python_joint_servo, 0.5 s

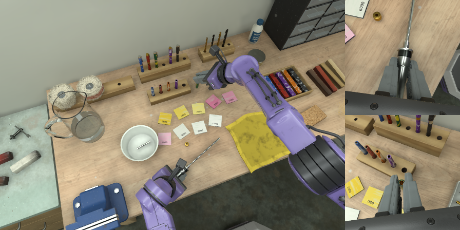R joints 129 -6 -51 86 106 -51 118, 647 -512 128, 70 -11 -71, -16 -99 0, 10. L joints 95 -10 76 38 113 78 -99, 573 -174 37, -11 -55 -83, -91 40 -14, 19. Torso joints 680. Camera 514 -24 818, 20 -40 -89, -91 -42 -2
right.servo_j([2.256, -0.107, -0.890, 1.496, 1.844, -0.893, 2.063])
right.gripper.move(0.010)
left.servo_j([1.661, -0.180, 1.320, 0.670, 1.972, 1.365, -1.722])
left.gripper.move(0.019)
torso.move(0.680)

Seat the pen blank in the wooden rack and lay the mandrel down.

right.servo_j([2.081, -0.012, -0.898, 1.184, 1.776, -0.865, 2.242])
right.gripper.move(0.000)
left.servo_j([1.633, -0.173, 1.317, 0.681, 1.968, 1.336, -1.720])
left.gripper.move(0.000)
